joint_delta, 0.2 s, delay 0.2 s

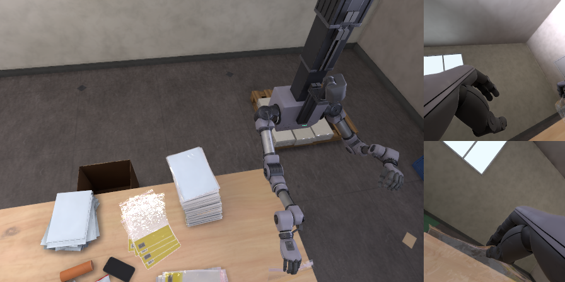R joints 68 4 45 -1 -36 3, 867 -329 348, 65 -5 -76, 76 -7 65, 0, tips 14 37 125, 21 50 126, 5 49 126, -11 47 122, -28 49 110. L joints 29 35 123 63 -43 10, 589 242 437, 63 -63 -45, -49 12 -86, 40, tips 15 -19 124, 23 -74 126, 5 -75 125, -13 -75 122, -34 -75 109. Torso joints 349. Base. Camera 1002 -799 1608, -57 16 -81, 19 98 6

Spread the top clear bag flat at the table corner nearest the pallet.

R302495852477332515500t501509497i500495498m500497498r500500500l500500500 L500500500500501500501t500500500i500500500m500500500r500500500l500500500 B500500500
